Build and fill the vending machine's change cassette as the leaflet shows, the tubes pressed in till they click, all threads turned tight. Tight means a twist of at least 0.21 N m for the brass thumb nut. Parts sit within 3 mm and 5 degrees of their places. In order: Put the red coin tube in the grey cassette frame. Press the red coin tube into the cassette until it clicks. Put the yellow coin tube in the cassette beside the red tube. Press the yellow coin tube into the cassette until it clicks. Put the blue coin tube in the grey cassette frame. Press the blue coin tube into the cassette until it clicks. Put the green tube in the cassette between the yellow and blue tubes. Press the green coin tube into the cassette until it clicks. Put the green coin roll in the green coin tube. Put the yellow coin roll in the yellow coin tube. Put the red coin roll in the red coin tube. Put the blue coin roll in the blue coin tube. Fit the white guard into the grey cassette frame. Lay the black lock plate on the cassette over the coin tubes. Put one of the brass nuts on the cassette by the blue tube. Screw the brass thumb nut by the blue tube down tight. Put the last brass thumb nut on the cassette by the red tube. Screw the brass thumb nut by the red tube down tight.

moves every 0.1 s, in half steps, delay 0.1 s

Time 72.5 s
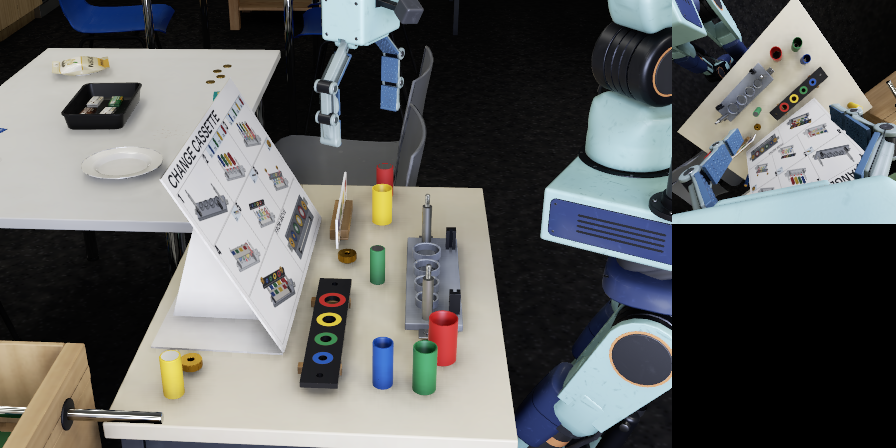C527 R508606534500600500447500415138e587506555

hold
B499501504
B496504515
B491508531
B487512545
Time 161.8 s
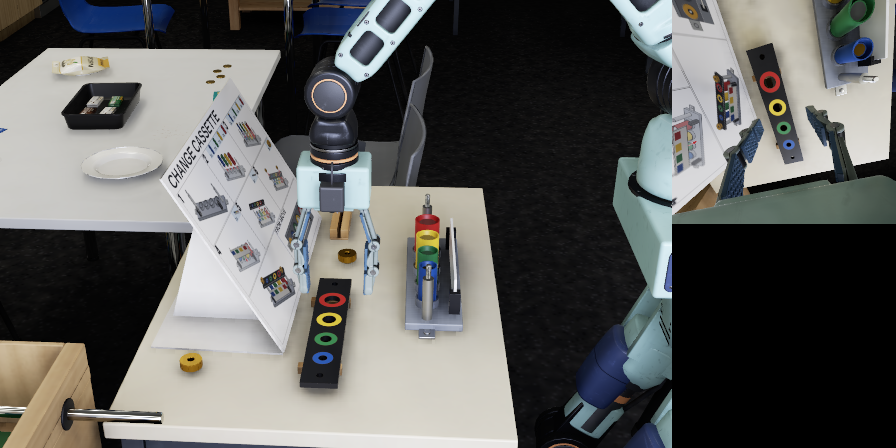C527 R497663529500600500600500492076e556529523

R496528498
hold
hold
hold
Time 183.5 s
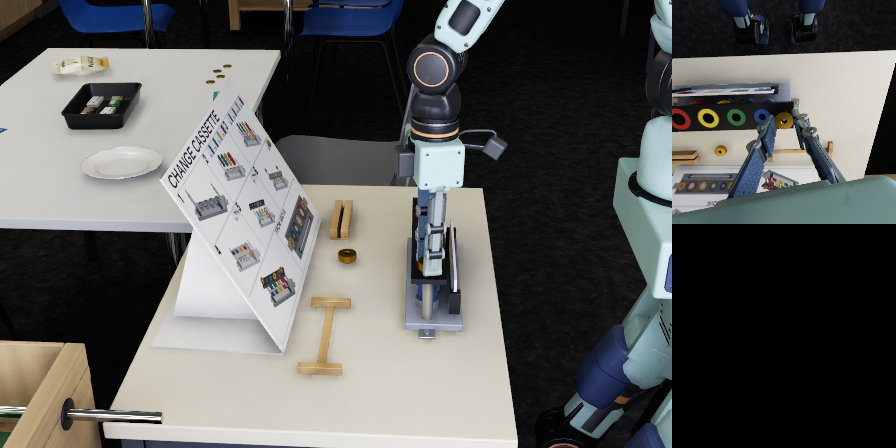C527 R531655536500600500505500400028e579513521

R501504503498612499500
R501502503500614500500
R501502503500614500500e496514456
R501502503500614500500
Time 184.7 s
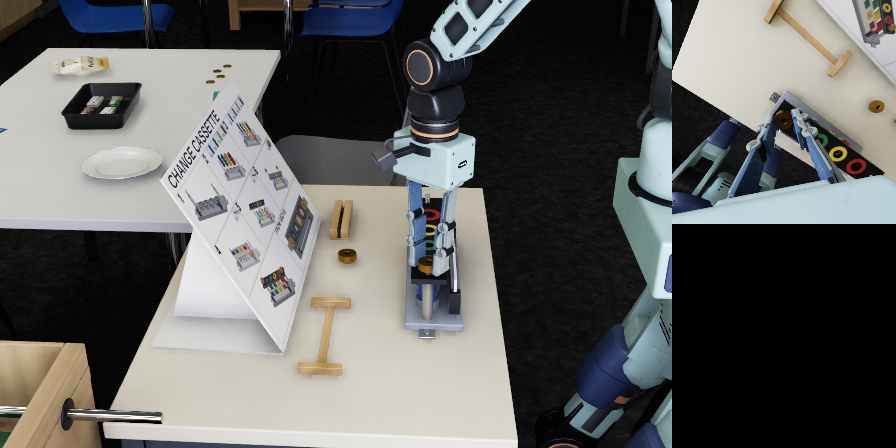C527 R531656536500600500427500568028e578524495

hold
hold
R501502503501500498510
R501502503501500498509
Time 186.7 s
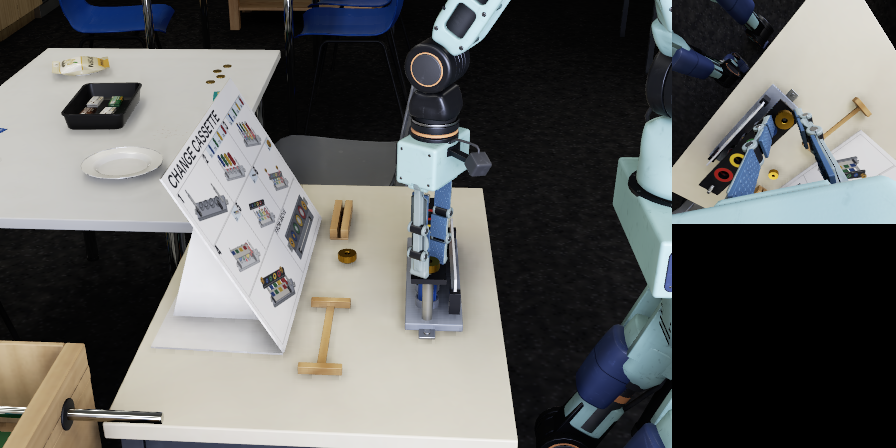C527 R531656536500600500451500413038e579515516

R502500501500390500500
R500500500502390501500
R500500500502390501500e502498521
R500500500500390500500
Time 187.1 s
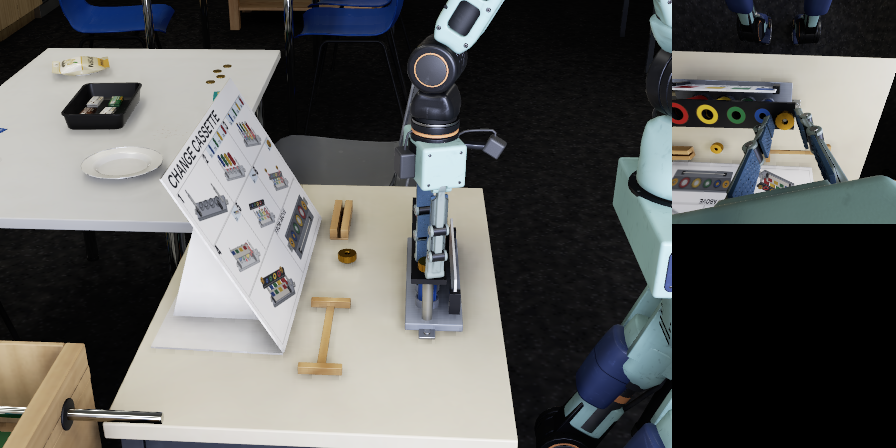C527 R531656536500600500532500405038e579513524

R500500500501390498500
R500500500500390500500
R501500498500388500500
R500500500500388500500
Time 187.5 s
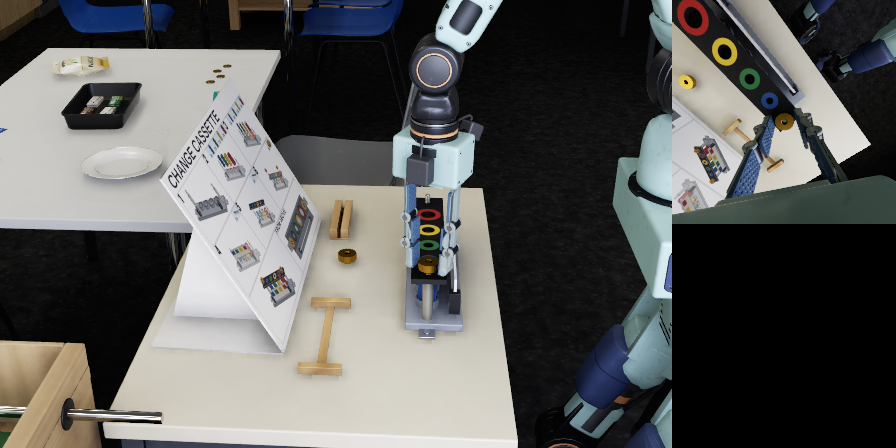C527 R531656536500600500591500459038e579512529

R500500500500390500500
R500500500502390501500
R500500500502390501500e502500516
R500500500500388500500
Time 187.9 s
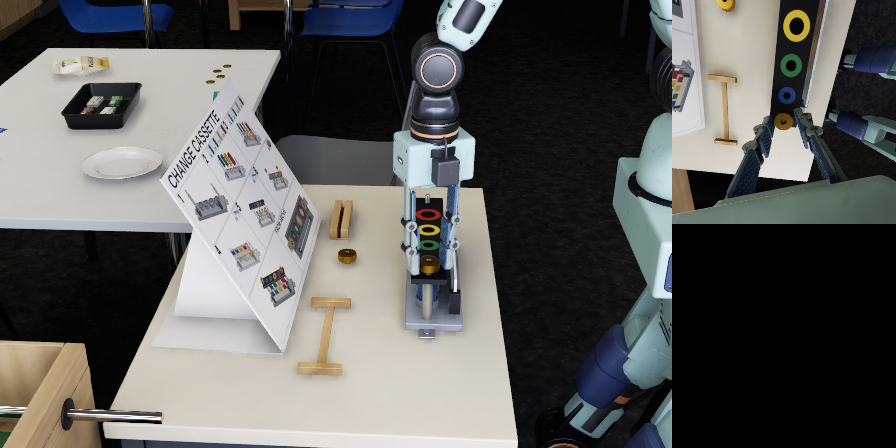C527 R531656536500600500591500541038e579512535

R500500500500392500500
R500500500500406500500
R500500500500426500500
R500500500500458500500
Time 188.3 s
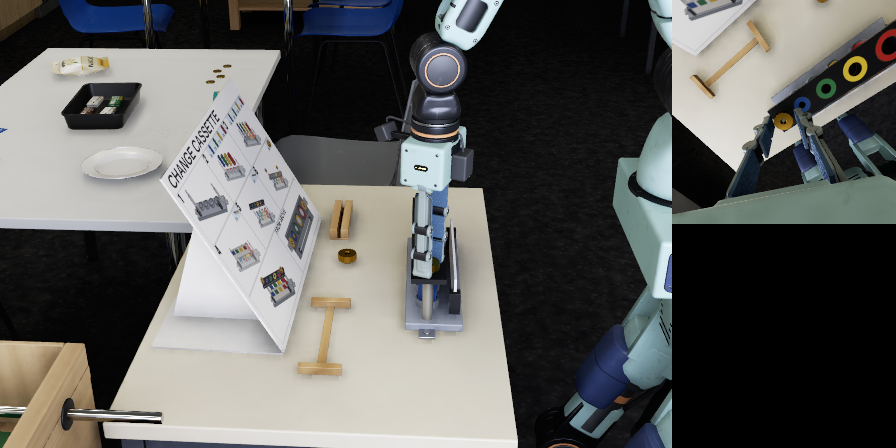C527 R531656536500600500536500593038e579512539

hold
hold
R500500500500502500482
hold
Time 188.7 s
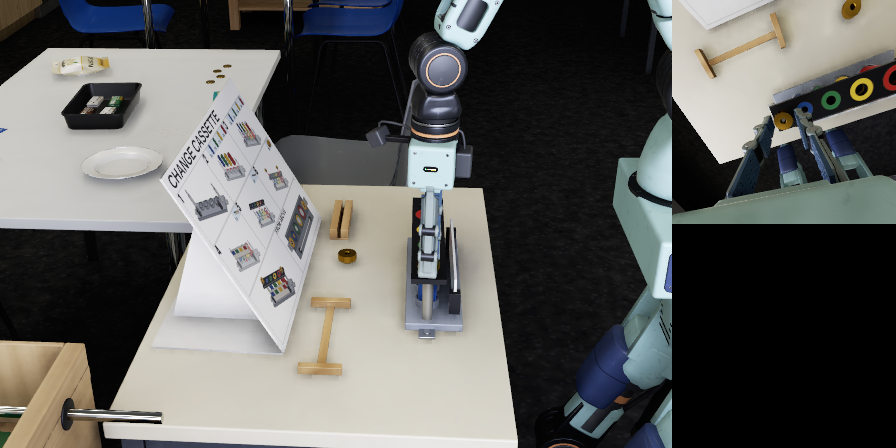C527 R531656536500600500517500598038e579512541

hold
hold
hold
hold
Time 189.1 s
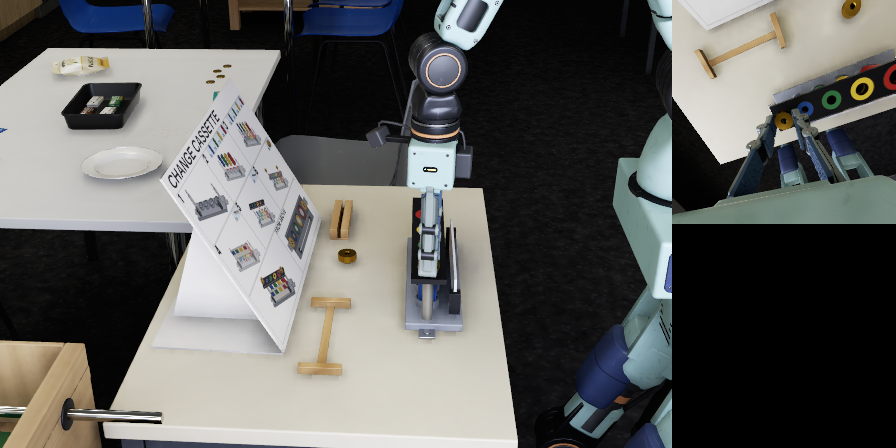C527 R531656536500600500518500598029e579512541

R501500503500504500500
R501500503500528500500
R501500503500558500500
R501500503500586500500
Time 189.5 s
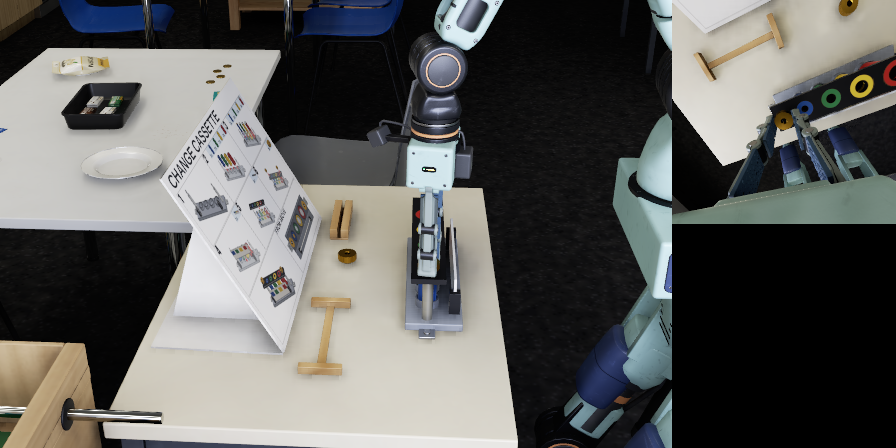C527 R531656536500600500526500597028e579512540

R501500503500604500500
R501500503500612500500
R501500503498612499500
R501500503498612499500
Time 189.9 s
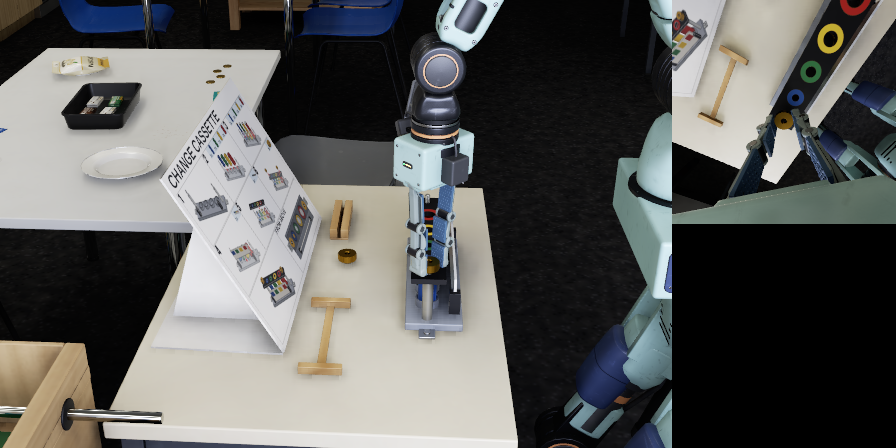C527 R531656536500600500583500555028e579512536

R501500503500614500500
R501500503500614500500
R501500503500612500500e499502469
R501500503500612500500
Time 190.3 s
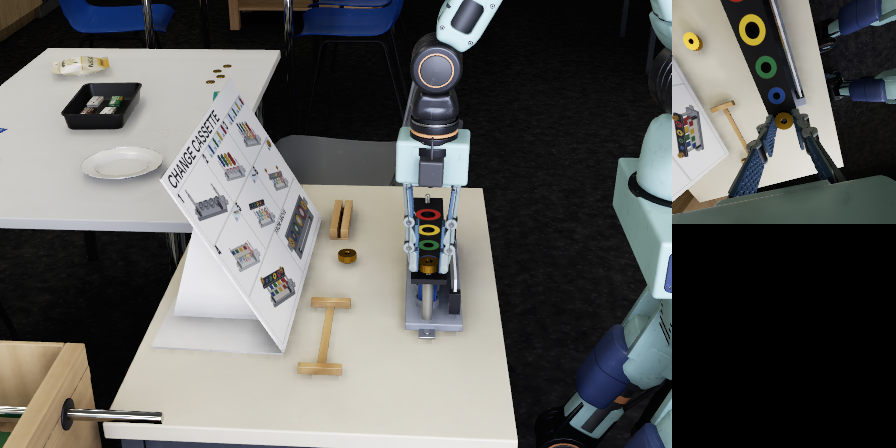C527 R531656536500600499597500475028e579512532

R501500503500614500500
R501500503500612500500
R501500503500612500500
R501500503500612500500
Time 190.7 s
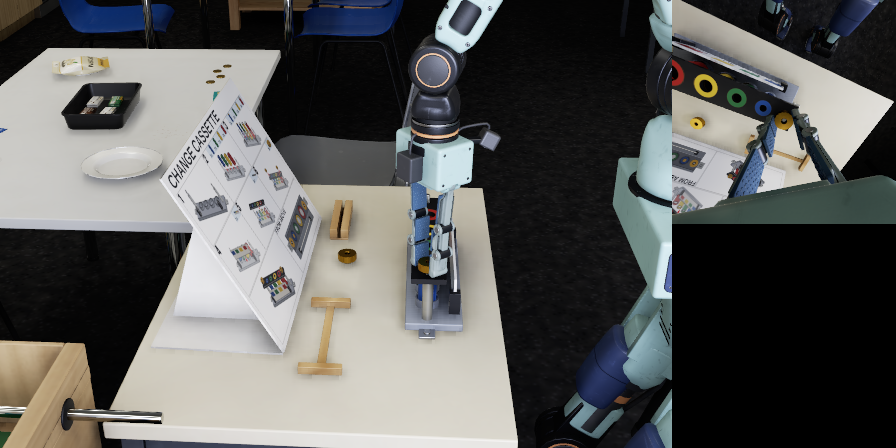C527 R531656536500600500546500411028e579513525

R501500503500614500500
R501500503498614499500e498508462
R501500503498612499500
R501498503500612500500
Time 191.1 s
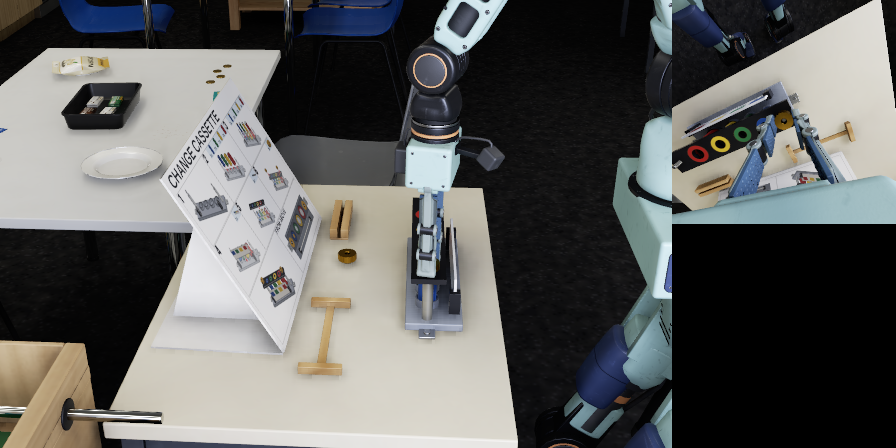C527 R531656536500600500465500406028e579514518

R501498503500614500500
R501498503500612500500
R501498503500612500500
R501498503500612500500
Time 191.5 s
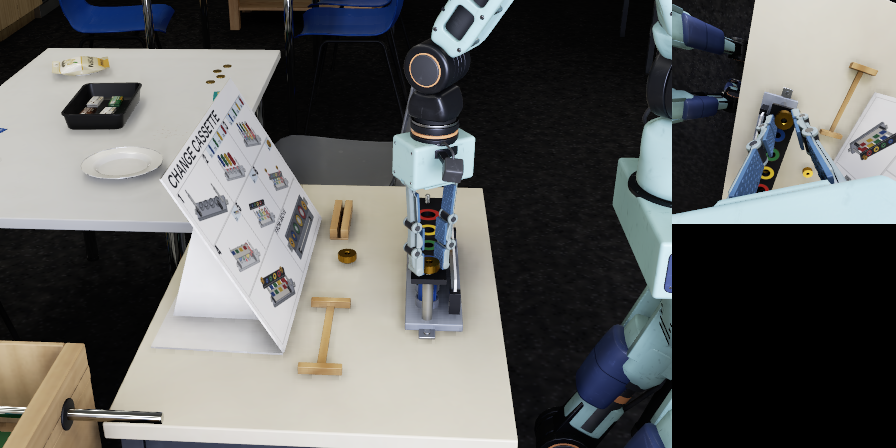C527 R531656536500600500407500463028e579516511

R501498503500612500500e498520451
R501498503500612500500
R501498503500608500500
R501498503500594500500
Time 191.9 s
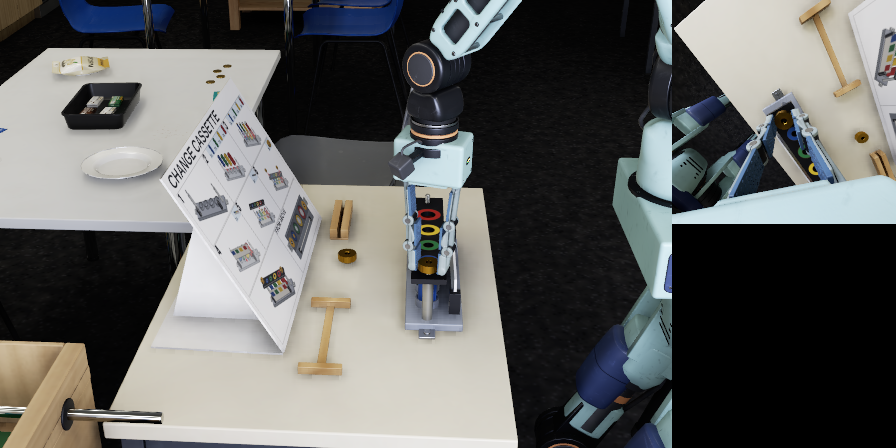C527 R531656536500600500411500545028e578520501

R501498503500574500500e498522460
R501498503500544500500
hold
hold
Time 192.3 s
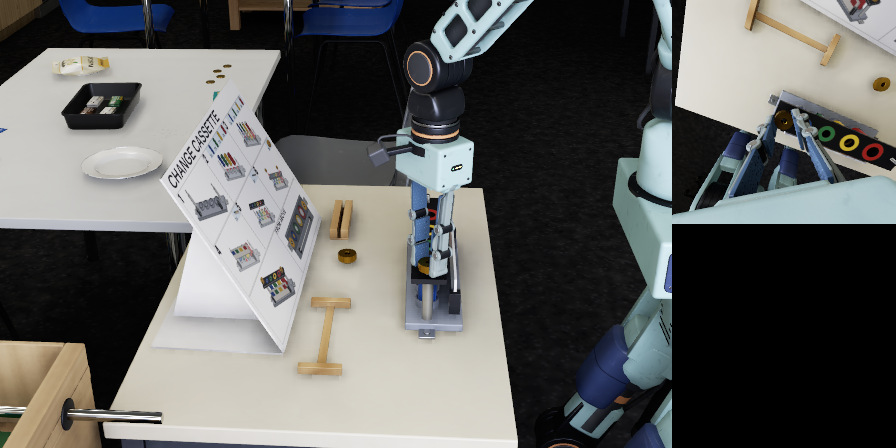C527 R531656536499600499446500584028e578524494

R501498503501500498510
R501498503501500498509
hold
hold
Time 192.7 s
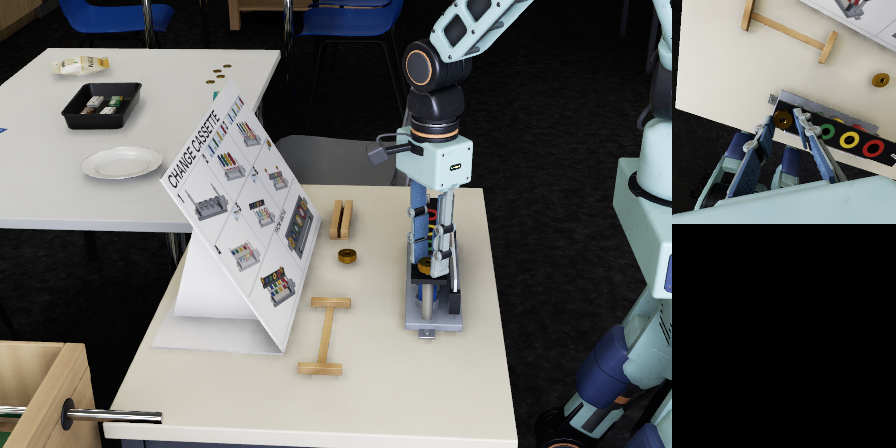C527 R531656536500600500448500585036e577525493

R501500498500494500500
R500500500500470500500
R500500500502442501500
R499500502502416501500
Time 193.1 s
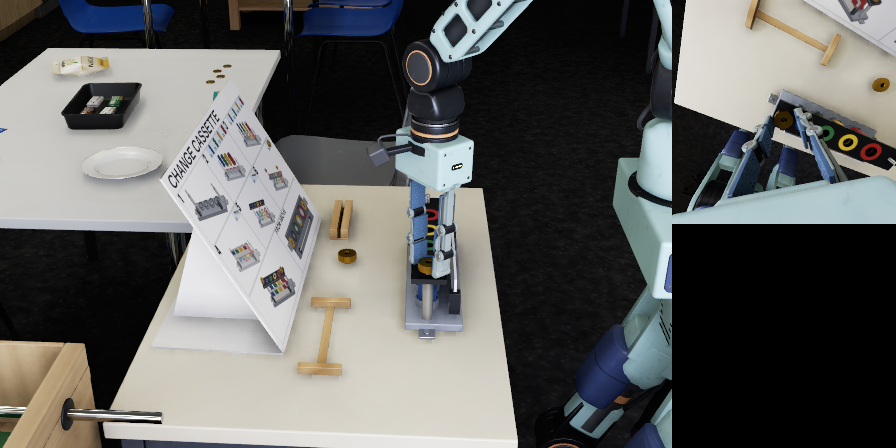C527 R531656536500600500440500580038e578524495

R500500500500398500500
R500500500500392500500
R500500500500390500500
R501500498500390500500
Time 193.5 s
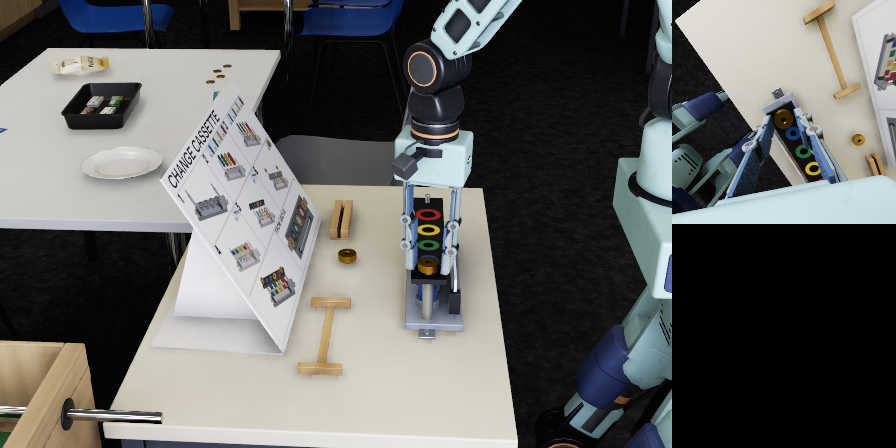C527 R531656536500600500402500520038e578519504

R500498500500390500500
R500498500501390498500e501490531
R500500500501390498500
R500500500500390500500
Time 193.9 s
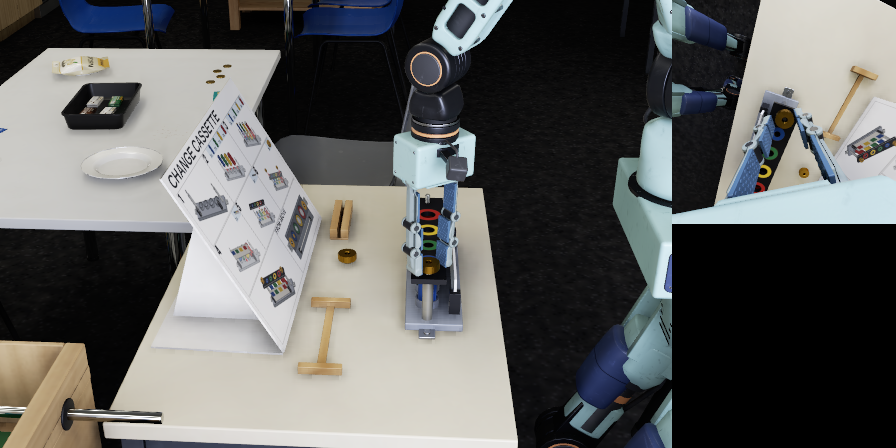C527 R531656536500600500420500441038e579515513

R499500502500388500500
R500500500500388500500
R499500497500390500500
R500500500500390500500
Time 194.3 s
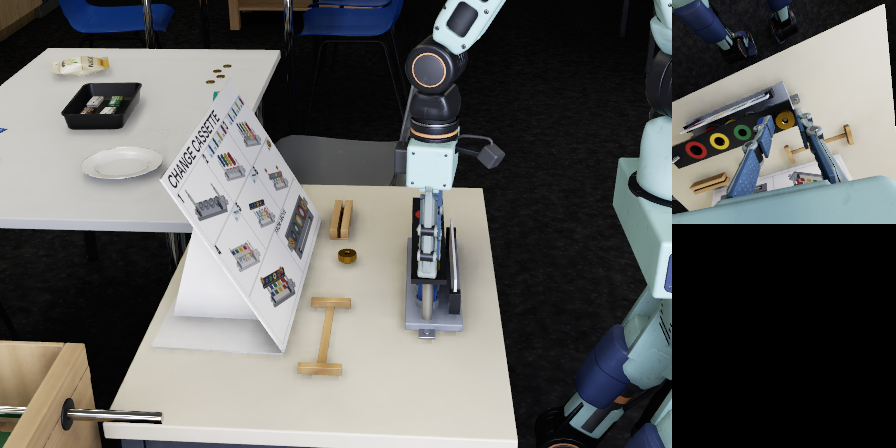C527 R531656536500600500480500402038e579514521

R500500500500390500500e501496522
R500500500500390500500
R500500500500390500500
R500500500502390501500
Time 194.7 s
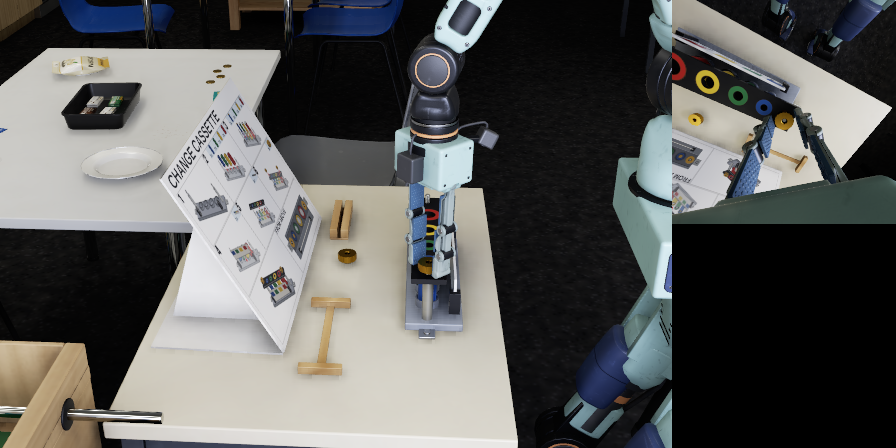C527 R531656536500600500568500426038e579513527

R500500500502388501500
R500500500500388500500
R500500500500390500500
R500500500500388500500
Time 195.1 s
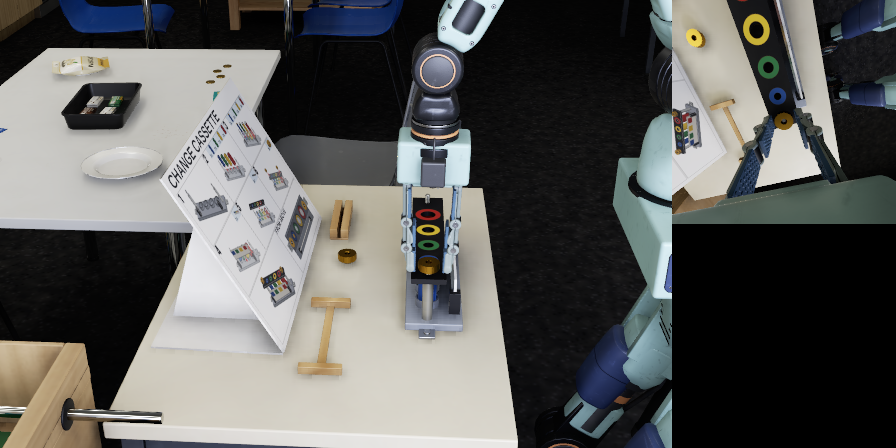C527 R531656536500600500600500500038e579512533

R502500501500388500500e501500518
R500500500500390500500
R501500498500392500500
R500500500502406501500
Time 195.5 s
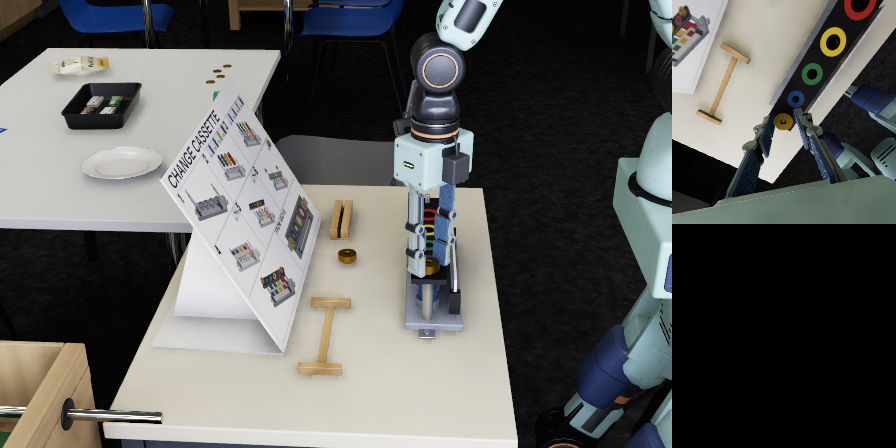C527 R531656536500600500567500574038e579512537

R500500500500426500500
R500500500500460500500
R499500502500486500500
R500500500
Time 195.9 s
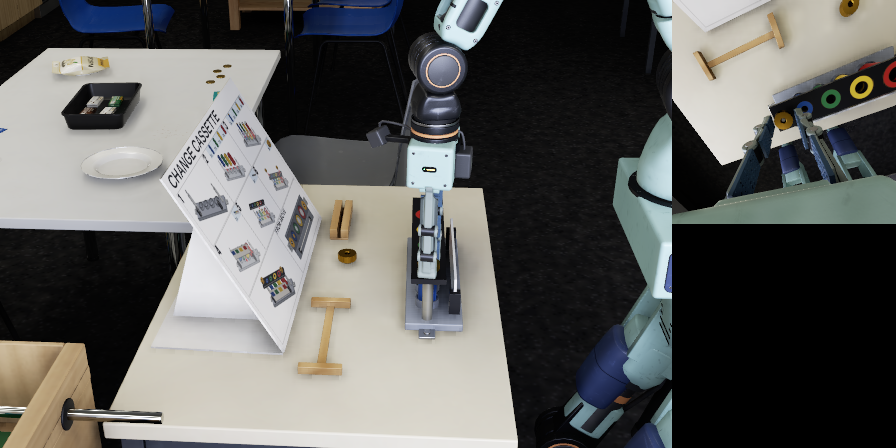C527 R531656536500600500519500598038e579512541

R500500500500502500482
hold
hold
hold
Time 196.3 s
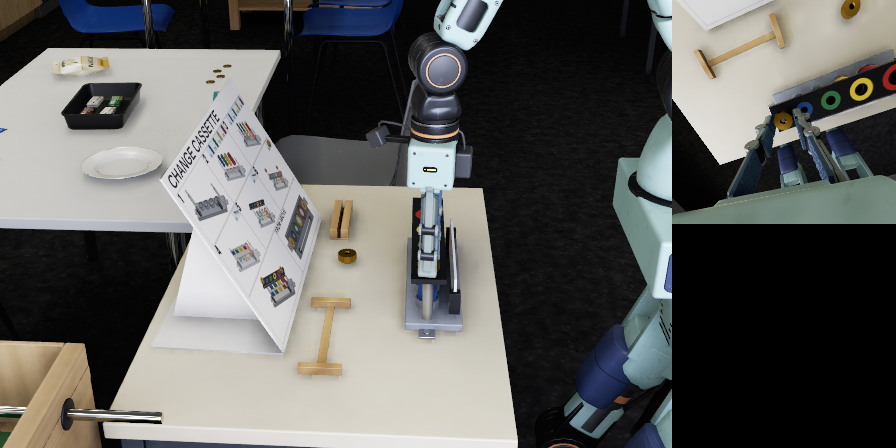C527 R531656536500600500518500598029e579512541

hold
hold
R501500503500504500500
R501500503500528500500
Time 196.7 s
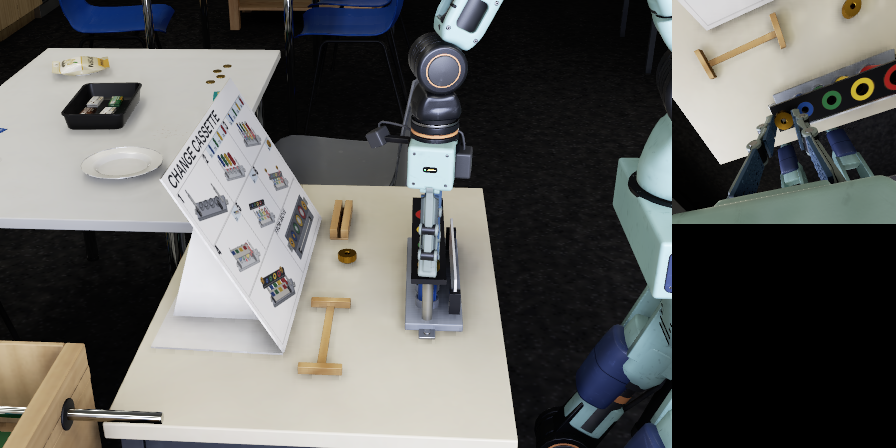C527 R531656536500600500518500598028e579512541

R501500503500558500500
R501500503500586500500
R501500503500606500500
R501500503500612500500
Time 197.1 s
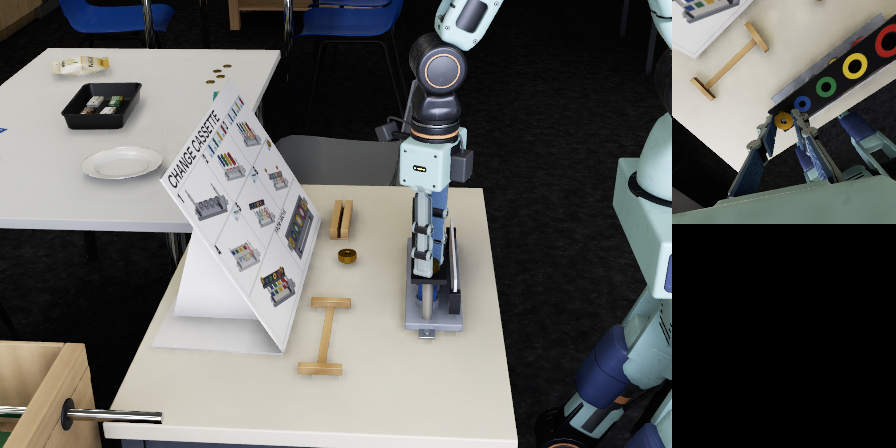C527 R531656536500600500554500584028e579512539

R501500503498614499500
R501498503498614499500
R501498503500614500500
R501498503500612500500
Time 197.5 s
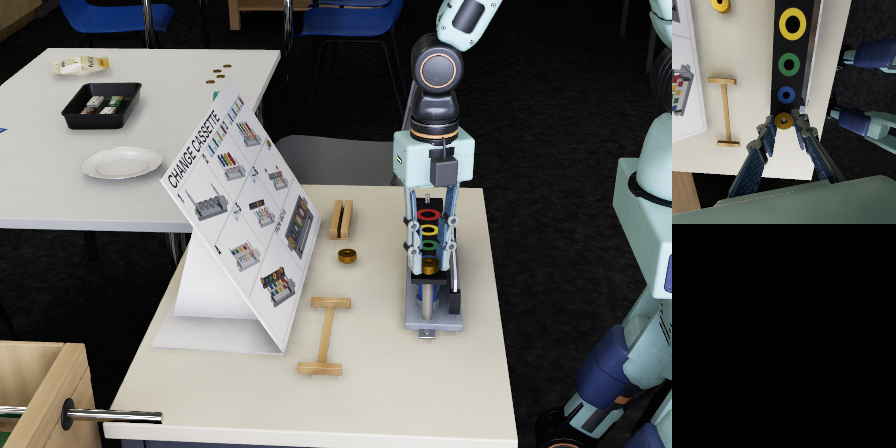C527 R531656536500600499599500516028e579512534

R501498503500612500500
R501498503500610500500
R501498503500612500500
R501498503500614500500e498504466
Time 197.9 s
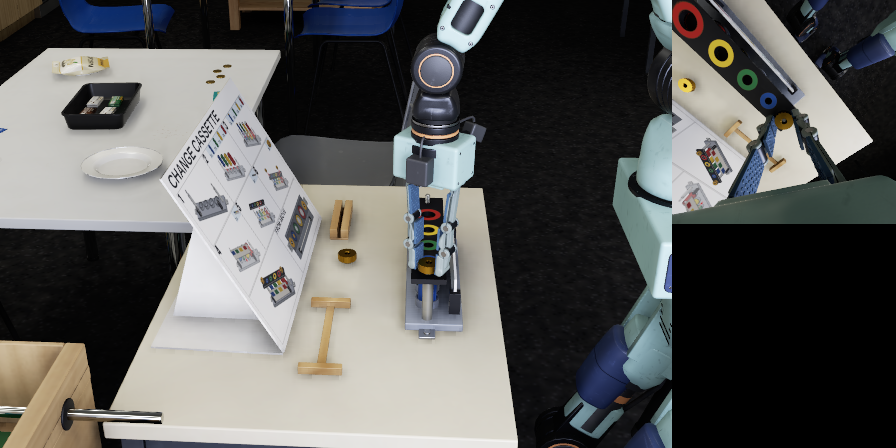C527 R531656536499600500579500438028e579512529

R499498502498612499500
R499498502498612499500
R499498502500612500500
R501498503500612500500
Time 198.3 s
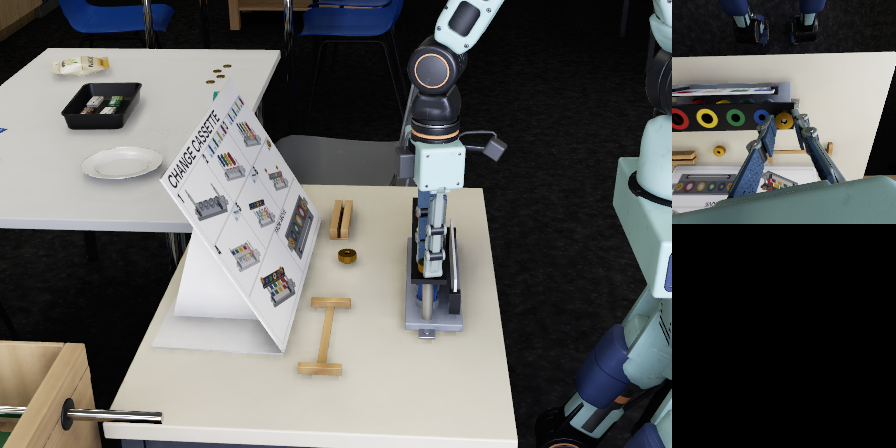C527 R531656536500600500506500400028e579513523

R501498503500612500500
R501498503500610500500e499510462
R501498503500612500500
R501498503500614500500
